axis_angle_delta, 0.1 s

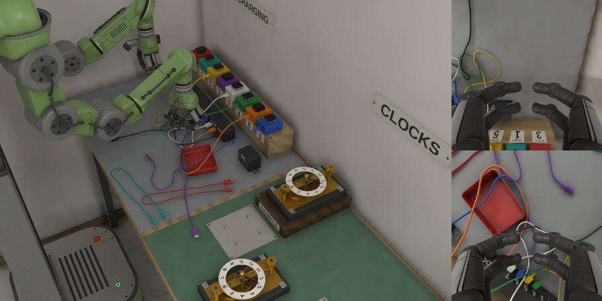R 504 -84 890, -5 -4 -100, -68 74 0, 17, tips 18 -17 130, 18 17 130, -18 17 130, -18 -16 130. L 514 225 939, -1 0 -100, 0 100 0, 15, tips 18 16 131, 18 -16 131, -18 -16 130, -18 16 130. Base. Camera -6 -1281 1966, 36 64 -68, 87 -49 -1

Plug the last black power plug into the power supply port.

right position: -3.3 2.2 -0.1; rotation: 0.02 -0.01 1.00 25.9; gripper: 1.7; thumb: 0.0 0.0 0.0; index: 0.0 0.0 0.0; middle: 0.0 0.0 0.0; ring: 0.0 0.0 0.0
left position: 0.0 0.0 0.0; rotation: 0.01 -1.00 0.00 0.1; thumb: 0.0 0.0 0.0; index: 0.0 0.0 0.0; middle: 0.0 0.0 0.0; ring: 0.0 0.0 0.0
base: 0.0 0.0 0.0
